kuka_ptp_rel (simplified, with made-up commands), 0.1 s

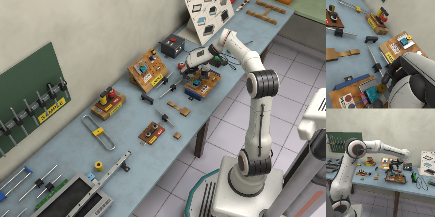R joints 64 17 93 17 81 -117, 421 -431 62, 1 1 -100, 97 26 1, 26, tips 24 35 155, 23 103 158, 8 62 105, -14 57 94, -30 55 85. Torso joints 270. Base. Camera 248 737 1257, 18 -60 -78, -96 -29 1

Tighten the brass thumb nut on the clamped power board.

PTP_REL {A1 -0.21, A2 0.07, A3 -0.13, A4 0.03, A5 -0.11, A6 0.24}
GRIP(23.3)
SET_thumb({thumb_x 0.0, thumb_y 3.5, thumb_z 0.3})
